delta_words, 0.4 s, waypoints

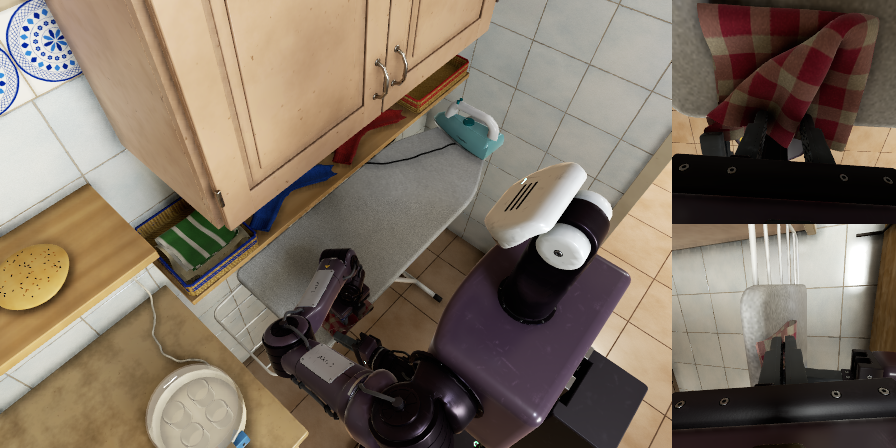R -12 1236 503, -78 26 57, -21 -97 15, 2. L 19 1238 569, 0 100 0, 70 0 71, 35. Base. Camera 2140, -1 81 58, 100 2 0

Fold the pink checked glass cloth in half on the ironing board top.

R left 1 down 1 near 1 tipaway 0 close 2 L up 1 tipaway 0 close 3 B500500500
